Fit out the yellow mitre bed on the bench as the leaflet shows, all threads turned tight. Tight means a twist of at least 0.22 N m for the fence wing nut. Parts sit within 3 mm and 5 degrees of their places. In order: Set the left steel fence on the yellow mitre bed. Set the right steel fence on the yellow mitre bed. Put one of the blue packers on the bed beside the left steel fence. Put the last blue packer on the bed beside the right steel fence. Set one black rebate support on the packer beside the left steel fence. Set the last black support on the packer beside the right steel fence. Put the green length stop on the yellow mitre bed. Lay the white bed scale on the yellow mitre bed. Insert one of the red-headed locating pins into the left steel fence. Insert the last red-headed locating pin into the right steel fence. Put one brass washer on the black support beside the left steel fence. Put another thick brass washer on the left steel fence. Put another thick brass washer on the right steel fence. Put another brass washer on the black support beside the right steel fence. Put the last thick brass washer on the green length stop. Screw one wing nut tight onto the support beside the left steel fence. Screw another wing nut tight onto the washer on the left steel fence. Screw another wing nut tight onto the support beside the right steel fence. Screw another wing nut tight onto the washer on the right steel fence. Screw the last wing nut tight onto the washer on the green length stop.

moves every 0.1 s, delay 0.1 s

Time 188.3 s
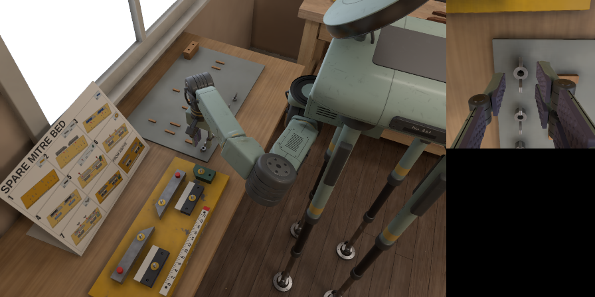C552 R485735448500600500409500542032e527672368

R500513500
R500511500
R500507500
hold
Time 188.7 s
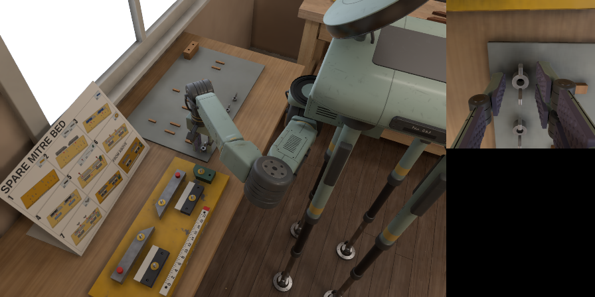C552 R484741448500600500409500542032e526674368

hold
R500499500500500500468
hold
R500500500
hold
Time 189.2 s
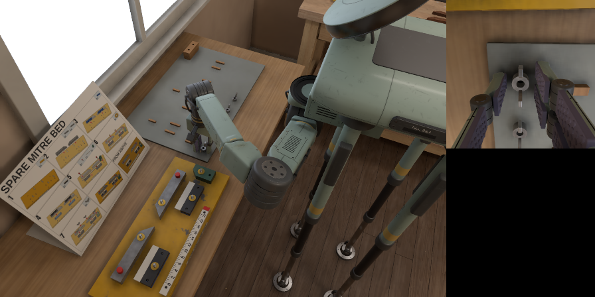C552 R484742448500600500409500542027e526674368

hold
hold
hold
hold
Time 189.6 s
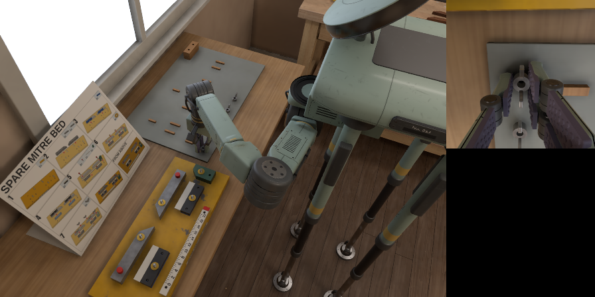C552 R484742448500600500409500542016e526674368

hold
hold
R500490500
R500479499
R498470491
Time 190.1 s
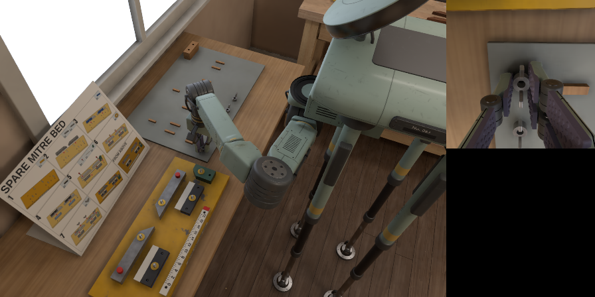C552 R484740448500600500409500542015e526673368

R494467481500501500500
R490475467500502500500e523504489
R488487456500504500500
R486495451500505499500
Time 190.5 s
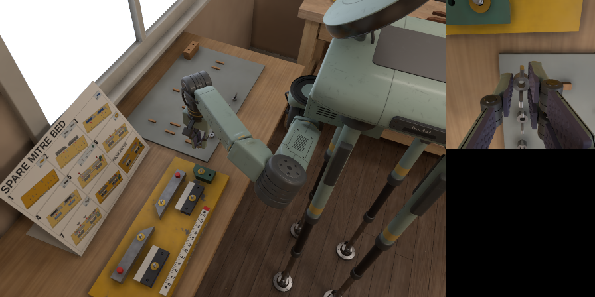C552 R482728440500600500410500543015e534671365

R486499449499505500500
R486501449499506500500
R486501450499506500500
R485500449499506500500
